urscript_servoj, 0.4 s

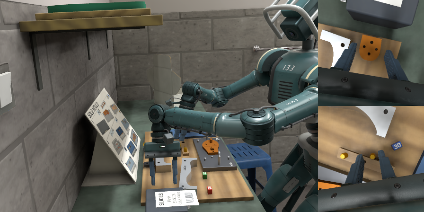R joints 53 29 -53 104 -127 94 25, 503 -101 68, 28 17 -94, 51 -86 0, 29. L joints 77 27 -77 65 -119 102 123, 583 264 66, 0 33 -94, 100 -1 -1, 56. Torso joints 344. Base. Camera 600 1147 547, -1 -97 -26, -100 3 -5
servoj([0.9315, 0.5135, -0.9230, 1.8105, -2.2226, 1.6429, 0.4424]) # right
rq_move(187) # right
servoj([1.3469, 0.4792, -1.3460, 1.1262, -2.0773, 1.7869, 2.1524]) # left
rq_move(124) # left
set_torso([0.344])
set_base([0.000, 0.000, 0.0000])

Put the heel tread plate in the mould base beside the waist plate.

servoj([1.3163, 0.4731, -1.3564, 1.1099, -2.0911, 1.7488, 2.1541]) # left
set_base([0.000, 0.000, -0.0001])
